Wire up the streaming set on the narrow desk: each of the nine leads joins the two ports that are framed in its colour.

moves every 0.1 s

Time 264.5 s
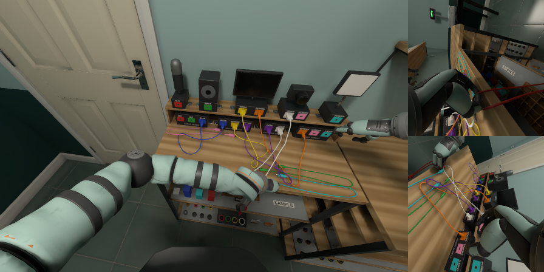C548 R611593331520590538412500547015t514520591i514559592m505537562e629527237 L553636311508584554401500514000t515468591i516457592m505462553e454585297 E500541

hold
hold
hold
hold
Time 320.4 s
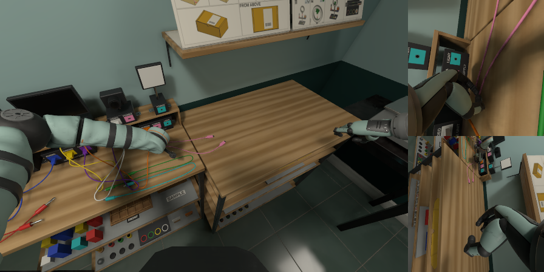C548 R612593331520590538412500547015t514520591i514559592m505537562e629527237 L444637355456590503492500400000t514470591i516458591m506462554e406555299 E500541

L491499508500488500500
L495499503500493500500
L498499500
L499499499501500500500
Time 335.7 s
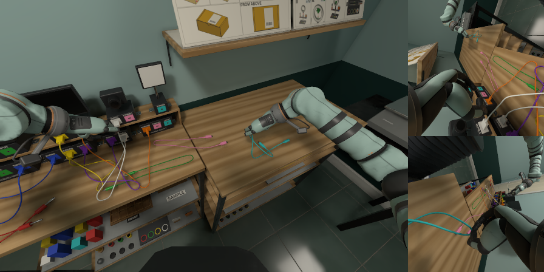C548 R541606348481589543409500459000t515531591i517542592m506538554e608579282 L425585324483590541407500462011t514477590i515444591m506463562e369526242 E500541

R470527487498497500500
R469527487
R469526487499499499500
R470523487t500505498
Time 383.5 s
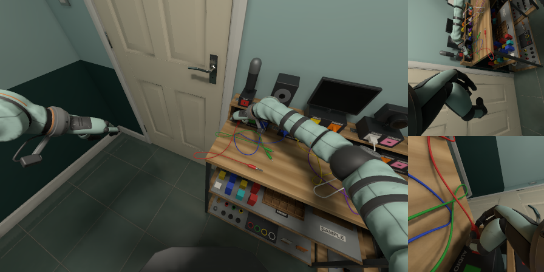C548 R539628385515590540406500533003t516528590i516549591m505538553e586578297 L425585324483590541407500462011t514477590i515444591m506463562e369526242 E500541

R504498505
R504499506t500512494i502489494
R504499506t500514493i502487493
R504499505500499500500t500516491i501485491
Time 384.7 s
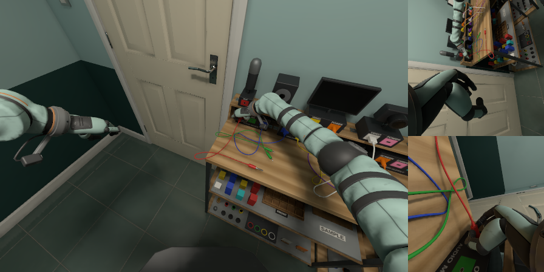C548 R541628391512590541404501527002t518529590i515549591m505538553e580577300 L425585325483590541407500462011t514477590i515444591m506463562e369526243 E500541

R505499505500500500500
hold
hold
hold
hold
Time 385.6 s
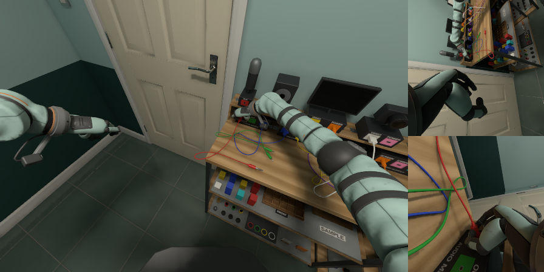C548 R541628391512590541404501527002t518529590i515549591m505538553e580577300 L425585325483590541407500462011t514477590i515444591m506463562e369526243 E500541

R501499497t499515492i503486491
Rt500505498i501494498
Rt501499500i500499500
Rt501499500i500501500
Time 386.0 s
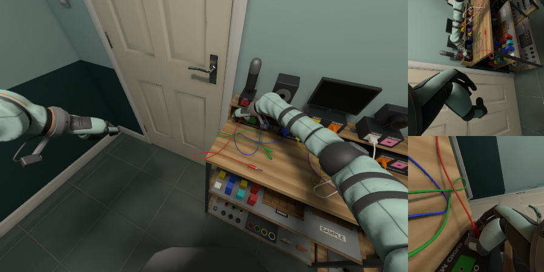C548 R541628390512590541404501527004t518527590i515549592m505538553e581577299 L425585324483590541407500462011t514477590i515444591m506463562e369526243 E500541

Rt501498499i500502499
Rt500498499i500502499
Rt499495500i499506500m500500501
Rt497495501i499507500m500499504
Rt497497501i499505500m500498506
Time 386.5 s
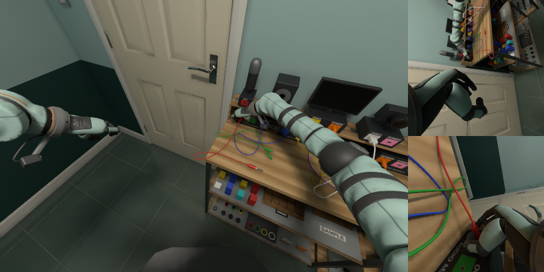C548 R542629390512590541404501527011t517523590i514555591m505538554e581577299 L425585324483590541407500462011t514477590i515444591m506463562e369526242 E500541

Rm500499506
R500497497t498500500m500500505
R497491490
R493484482m500500502
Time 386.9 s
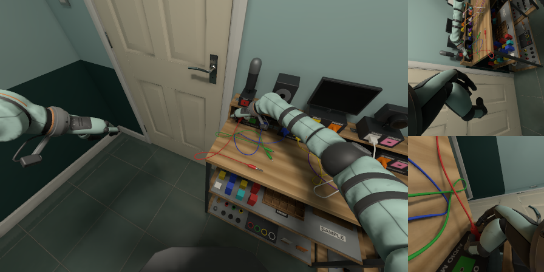C548 R541628389512590541404501528012t515522590i514557591m505537560e583577298 L425585324483590541407500462011t514477590i515444591m506463562e369526242 E500541

R491475473
R491469468500501501500t500501500i500499500m500500501e531485490
R499473468500507501500t500503499i500497499e530484489
R507481473499515500500t500501500i500499500
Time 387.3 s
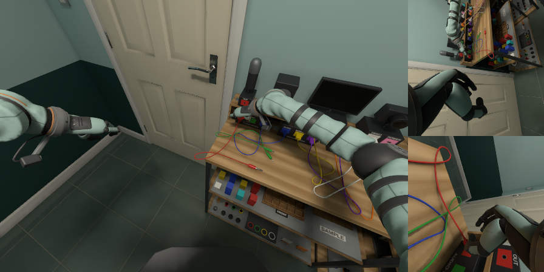C548 R538616376514590541405500532011t514523590i514556591m505537562e597572293 L425585324483590541407500462011t514477590i515444591m506463562e369526242 E500541

R511489479499521500500t500504499i500496499m500500499
R512493484500524500500t500499501i500500501m499500500
R512495486500526500500
R512495487500527500500m500500501
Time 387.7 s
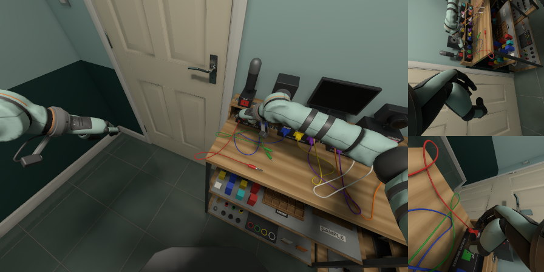C548 R544613369528590533422501563009t514524591i515555591m505537562e603570290 L425585325483590541407500462011t514477590i515444591m506463562e369526243 E500541

R512495487500527501500t500499500
R513496487500526501500
R514497488500526500500
R514497488500526499500
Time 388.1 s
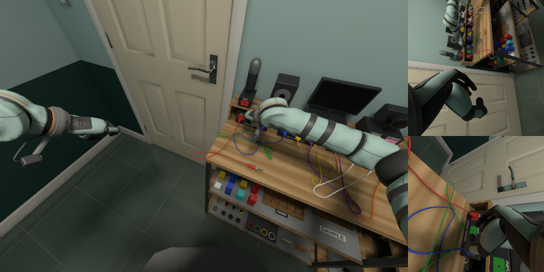C548 R550612363538590520452500588010t514523591i515556592m505537562e604571289 L425585325483590541407500462011t514477590i515444591m506463562e369526243 E500541

R514498488500526499500
R514499489500527500500
R515500489500527500500
R515500489500526500500
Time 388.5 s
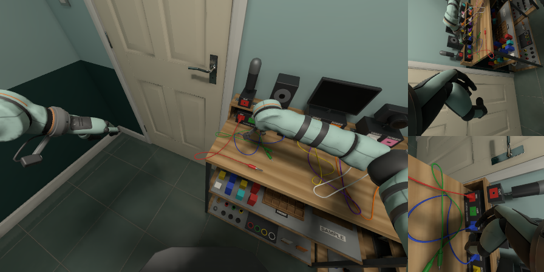C548 R556612358543590504490500600010t514523591i515556592m505537562e601573290 L425585325483590541407500462011t514477590i515444591m506463562e369526243 E500541

R516501490500526500500
R516502491500526499500
R516503491500526499500
R515504491500525500500
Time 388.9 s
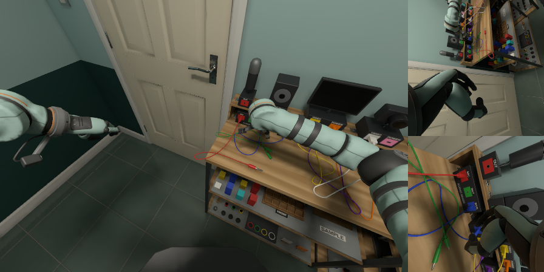C548 R563614354542590488529499596010t514523591i515556592m505537562e598575291 L425585325483590541407500462011t514477590i515444591m506463562e369526243 E500541

R513506491500522500500
R512508492500519499500
R511515493500511500500
R509521494
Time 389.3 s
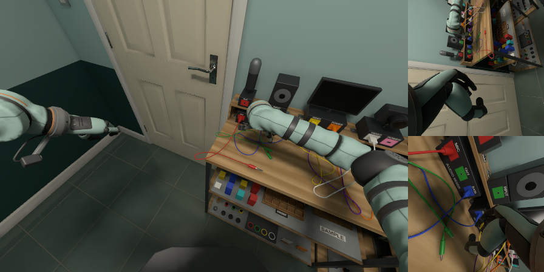C548 R568619350537590477553500585010t514523591i515556592m505537562e597577292 L425585324483590541407500462011t514477590i515444591m506463562e369526242 E500541

R506520496
R502515498
R500508499
R500501499
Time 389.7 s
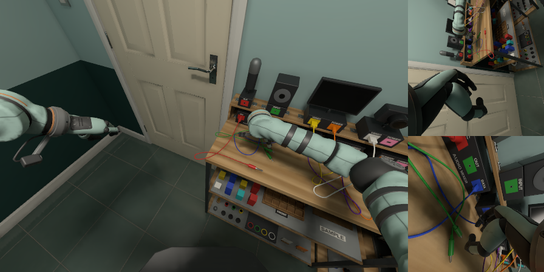C548 R569626350537590477554500584010t514523591i515556592m505537562e597581290 L425585325483590541407500462011t514477590i515444591m506463562e369526243 E500541

hold
hold
hold
R499502499500497500500t500502499i500498499
R497506499500493499500t500504499i500496499m500500498
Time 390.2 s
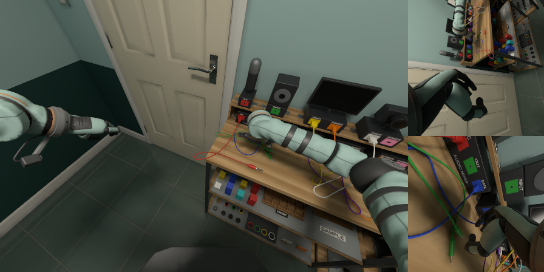C548 R569626350537590478552500585010t514523590i515555592m505537562e597581290 L425585325483590541407500462011t514477590i515444591m506463562e369526243 E500541

R497509499500490499500t500501500i500499500m500500499
R497511499500490500500t500503499i500497499m500500499
R498513499500493501500t500499501i500501501m500500501
R499513500500496500500i500501500
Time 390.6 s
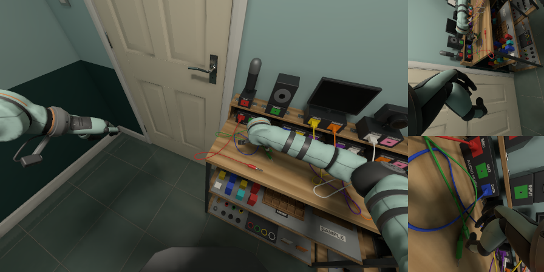C548 R568632350541590482540500591006t514526590i515553591m505536561e598582288 L425585325483590541407500462011t514477590i515444591m506463562e369526243 E500541

R499511500
R500508499
hold
hold
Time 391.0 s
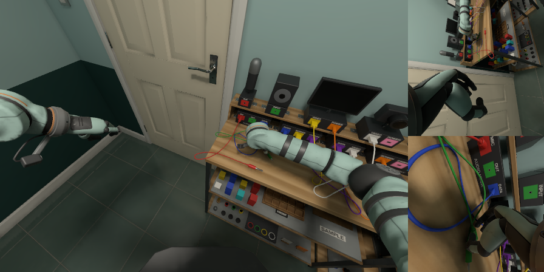C548 R568636350541589483539500592008t514525591i515554591m505537562e597584288 L425585325483590541407500462011t514477590i515444591m506463562e369526243 E500541

Rt500503500i500498501
R500499499t500505500i500495501
Ri500495500
Ri501494500
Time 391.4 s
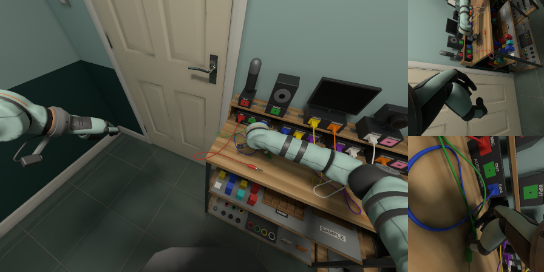C548 R568636350541589483539500592003t514528591i515551592m505537562e597584288 L425585325483590541407500462011t514477590i515444591m506463562e369526243 E500541

Ri501494500
Rt500497499i500499499
Rt501501498i501496497
Rt501506497i501494496m500500498
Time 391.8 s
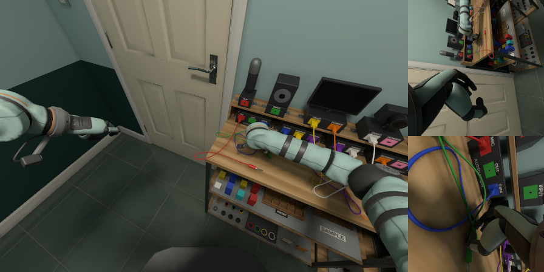C548 R568636350541590483539500592002t514527590i515548592m505537562e597584288 L425585325483590541407500462011t514477590i515444591m506463562e369526243 E500541

Rt501508497i501492497m500500497
Ri501493497
Rm500500497
Rm500500497
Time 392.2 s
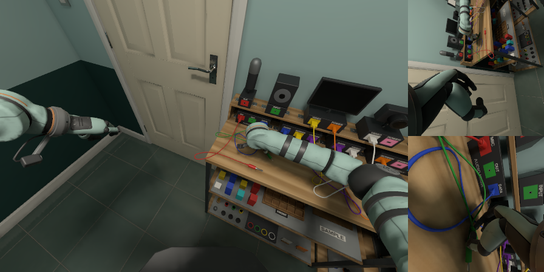C548 R568636350541589483539500592001t515528591i515547592m505537559e597584288 L425585325483590541407500462011t514477590i515444591m506463562e369526243 E500541

hold
R501497499
R501489499m500500497
R500480500
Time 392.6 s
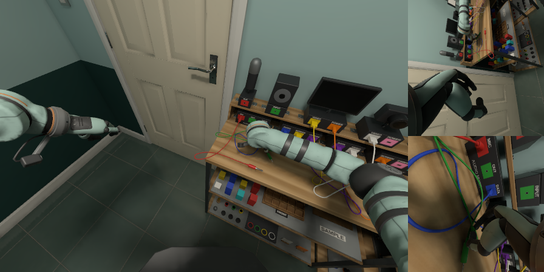C548 R568633350541590483539500592001t515528591i515547592m506537556e597583288 L425585325483590541407500462011t514477590i515444591m506463562e369526243 E500541

R496474502500496500500
R493473504500492499500m500501498
R492477504501484498500
R491483504501478498500
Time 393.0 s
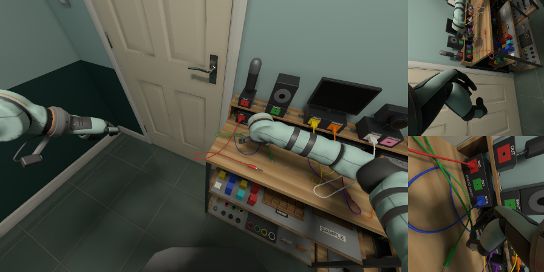C548 R565623352545589492522498598002t515528591i515547592m506538553e599579289 L425585325483590541407500462011t514477590i515444591m506463562e369526242 E500541

R490486505501475497500e511486498
R490488506501474497500e511485498
R489490507501474497500e510488497
R489492508501474497500e509490497
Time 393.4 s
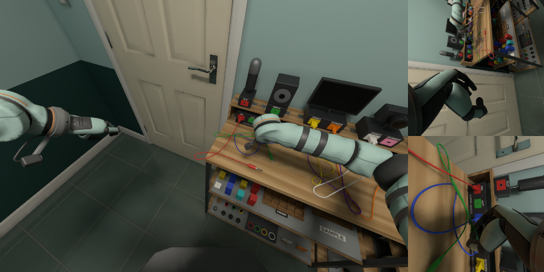C548 R560619356549587509488497599002t515528591i515547592m506538553e604574288 L425585325483590541407500462011t514477590i515444591m506463562e369526243 E500541

R489493509501474497500e509490497
R489495509501474497500e508491497
R488498509502474497500e506492497
R489501509502474498500
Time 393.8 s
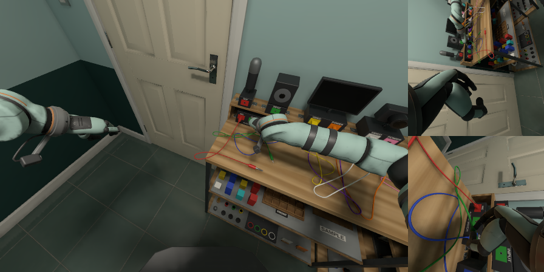C548 R554618361545583532446497584002t515528591i515547592m506538553e607569286 L425585324483590541407500462011t514477590i515444591m506463562e369526242 E500541

R490504509501474498500
R491506509501474497500
R492506510501474497500
R493507510501476498500
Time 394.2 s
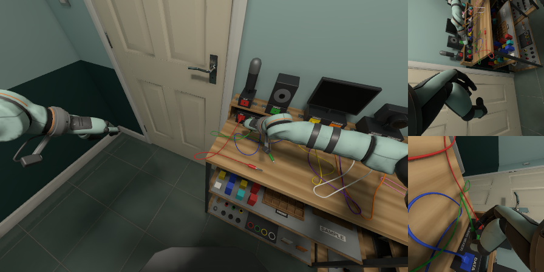C548 R550621367533581549418499557002t515528591i515547592m506538553e609567286 L425585325483590541407500462011t514477590i515444591m506463562e369526243 E500541

R495508512501481498500
R497510514500487499500
R501512516500493500500
R505512517
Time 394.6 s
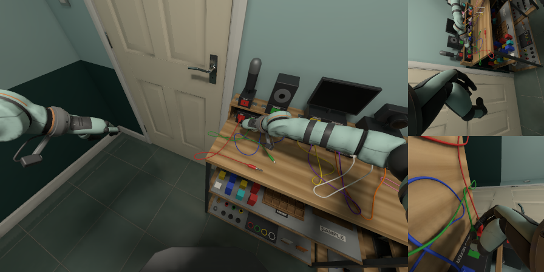C548 R549625373526580554410500543002t515528591i515547592m506538553e606565289 L425585325483590541407500462011t514477590i515444591m506463562e369526243 E500541

R506507514
R505503509
R503500503
hold
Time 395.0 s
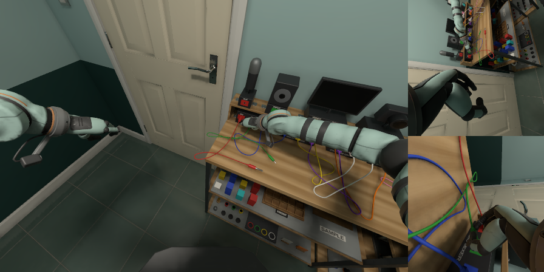C548 R551628377526580554410500543002t515528591i515547592m506538553e603565291 L425585324483590541407500462011t514477590i515444591m506463562e369526242 E500541

hold
hold
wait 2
R500498500499499500500
R501497502498497501500
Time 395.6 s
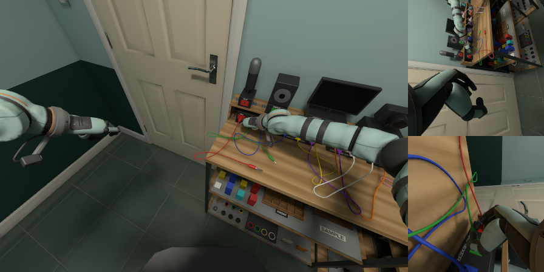C548 R550628378525581553409500542002t515528591i515547592m506538553e603565291 L425585324483590541407500462011t514477590i515444591m506463562e369526242 E500541

R502496503498498501500
R503496503498499501500
R502498502
R502498503
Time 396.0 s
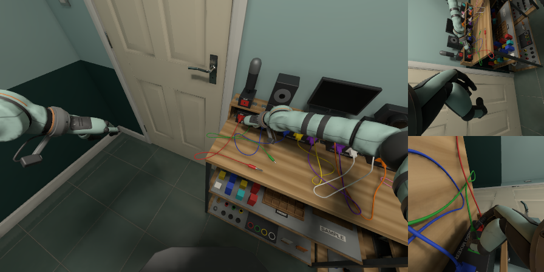C548 R551627379523582552408500540002t515528591i515547592m506538553e601561293 L425585324483590541407500462011t514477590i515444591m506463562e369526242 E500541

R502498502
R502498502
R501498501
hold
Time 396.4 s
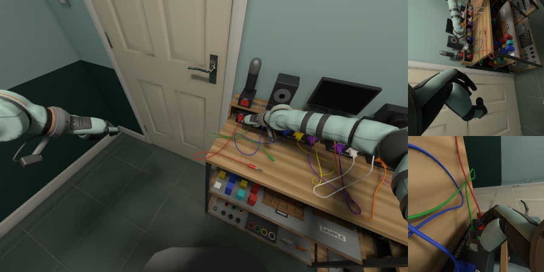C548 R552627381523582552408500540002t515528591i515547592m506538553e601561294 L425585324483590541407500462011t514477590i515444591m506463562e369526243 E500541

hold
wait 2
Rt501513494i503489493m500500501
R501499500t502519489i504483488
R501499501t502521487i504481486
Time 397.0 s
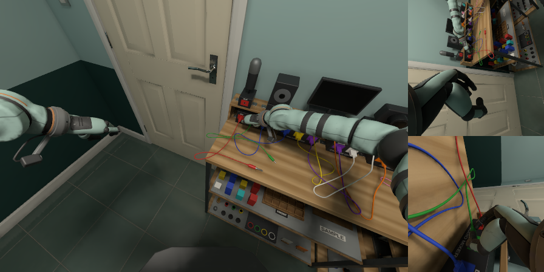C548 R552627381523582552408500540001t515528591i515547592m506538554e601561294 L425585325483590541407500462011t514477590i515444591m506463562e369526243 E500541

R502499502m500500499
R503499502500499500500
R502499502500498500500e496495504
R502499503501498500500
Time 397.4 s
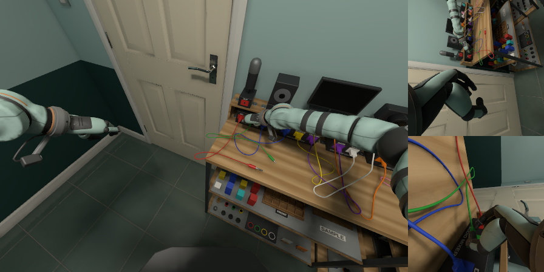C548 R552627382522582552408500538001t516528591i516547592m506538553e600560295 L425585325483590541407500462011t514477590i515444591m506463562e369526243 E500541

R503499503501498500500
R503498504500498500500
R503499504500498500500
R503500503500498500500
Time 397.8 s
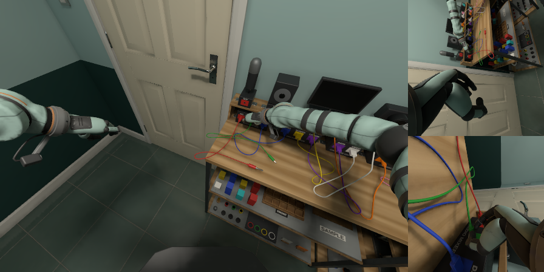C548 R553627384520582553407500536001t516528591i516546592m506538553e599559296 L425585325483590541407500462011t514477590i515444591m506463562e369526243 E500541

R502500503500498500500
R502501504
R502502503
R503502503
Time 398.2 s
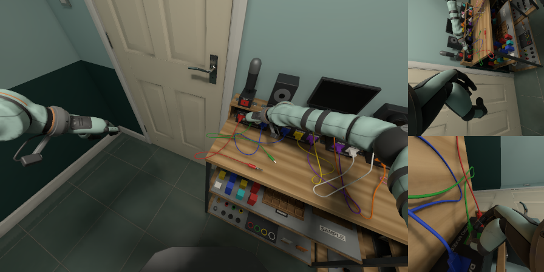C548 R554626385520582554406500535000t515530589i516546592m506538553e599560296 L425585325483590541407500462011t514477590i515444591m506463562e369526244 E500541

hold
Rt501518490i504481485
Rt502513493i503486491
Rt502510495i502489494
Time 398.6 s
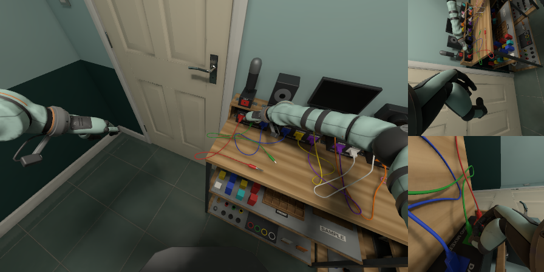C548 R554626385520582554406500535000t515535587i516542589m506538553e599560296 L425585325483590541407500462011t514477590i515444591m506463562e369526243 E500541

Rt502508497i502491496m500500501
Rt501505498i501493497m500500502
Rt501503500i501496499m500499503
R501499499t500500501i500498500m500499503
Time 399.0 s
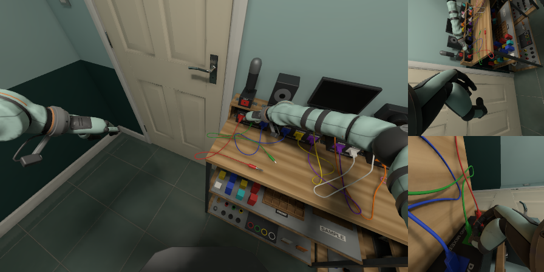C548 R554626385520582554406500535000t515535588i517543590m506537555e599560296 L425585325483590541407500462011t514477590i515444591m506463562e369526243 E500541

Rm500499503
Ri500497499m500500503
Rt501502500i501496498
Rt501501500
R500498498m500500501
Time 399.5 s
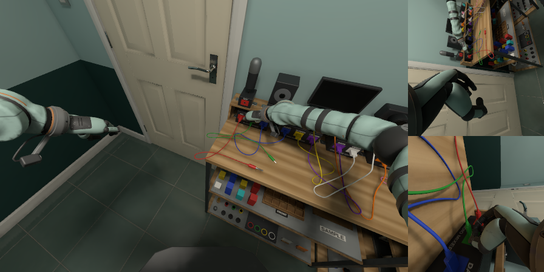C548 R554625385520582554406500535000t514534589i517543591m506537558e599560296 L425585324483590541407500462011t514477590i515444591m506463562e369526242 E500541

hold
hold
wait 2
Rt500499500i499500499m500500501
Rt500495501i499506500m500500503
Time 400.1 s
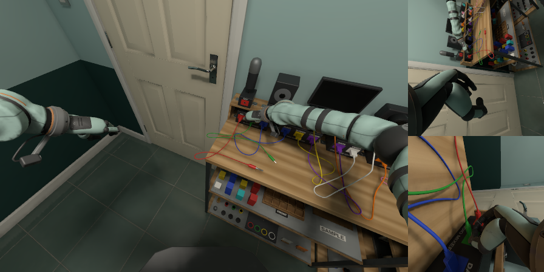C548 R553625385520582554406500535000t514534589i516543591m506536559e599560295 L425585324483590541407500462011t514477590i515444591m506463562e369526242 E500541

Rt500491502i498510501m500500503
R500499499i498510501
Rt501492501i499506500m500500501
hold
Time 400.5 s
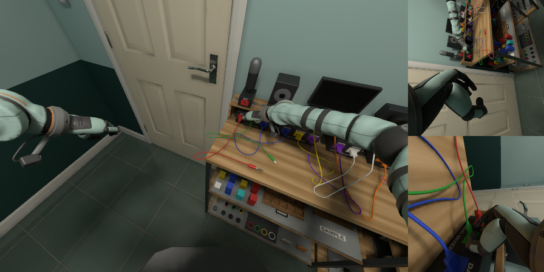C548 R553626385520582553406500535007t515525590i515553592m506536562e598560295 L425585324483590541407500462011t514477590i515444591m506463562e369526242 E500541

Rt500499500
hold
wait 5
R501502496498501501500
R501505493496502501500
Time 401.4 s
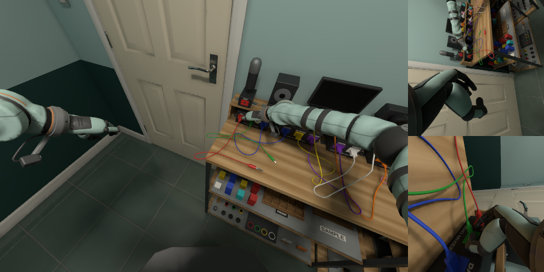C548 R554626385520583552406500535007t515525591i515553591m506536562e599560295 L425585324483590541407500462011t514477590i515444591m506463562e369526242 E500541

R499505492495503502500
R498503491495504503500
R498502491494504503500
R499501491495503502500t500503500i500498500
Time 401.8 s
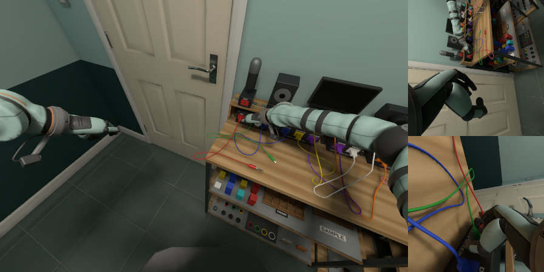C548 R553629381519587544408500540007t515525591i515553591m506536562e599560295 L425585324483590541407500462011t514477590i515444591m506463562e369526242 E500541

R498501493496502502500t500505500i501495500
R499500495497502501500
Ri501495500
Rt500502500i500495500
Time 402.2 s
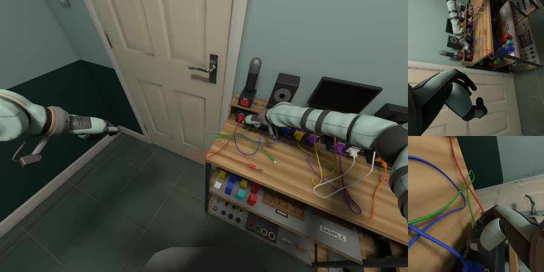C548 R553629379519590540409500543001t515529591i516549592m506536562e599559295 L425585324483590541407500462011t514477590i515444591m506463562e369526242 E500541

R500499500t500502500i500495500
R501499501t500503500i500497500
R502498501t500504500i500501500
R502498502t500504500
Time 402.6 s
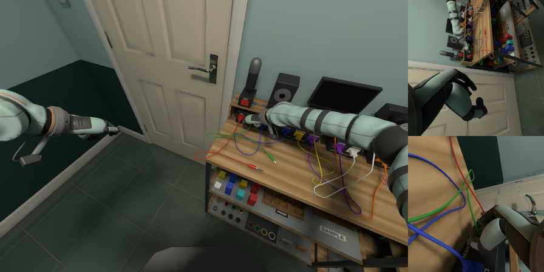C548 R553630380519590540409500542000t515531591i516545592m506536562e598560295 L425585324483590541407500462011t514477590i515444591m506463562e369526242 E500541

R502498502t500500499i500499500
R502498502t500502498i501495498
R502498503t500506496i501492496m500500498
R503498503t500510494i502490493m500500497
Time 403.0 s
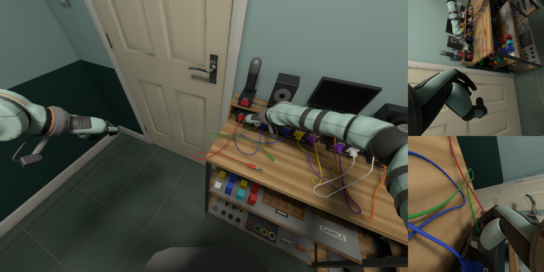C548 R553630381519590540409500542000t516533590i516544591m506536562e598561296 L425585325483590541407500462011t514477590i515444591m506463562e369526243 E500541

R504498504t500509495i502491495
R504498504500500501500m500500497
R503497504m500500497
Rt500509495i502492495
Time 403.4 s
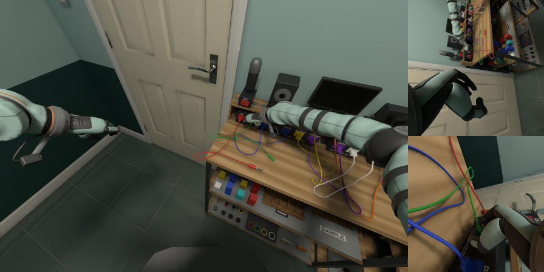C548 R554630382519590540409500542000t516534590i516542590m506537558e597562296 L425585325483590541407500462011t514477590i515444591m506463562e369526242 E500541

Rt500510495m500500497
Ri502491495
Ri502492495
Rt500505496i501496497m500500501
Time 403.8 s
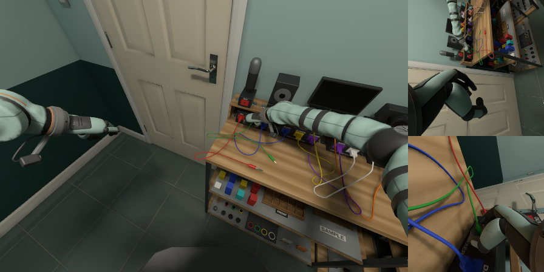C548 R554630383519590540409500542000t516534590i516542591m506537555e597562296 L425585324483590541407500462011t514477590i515444591m506463562e369526242 E500541

Rt499497499i500505500m500499503
Rt499491500i499511501m499500506
hold
R500497498t499492501i498509500m500501505
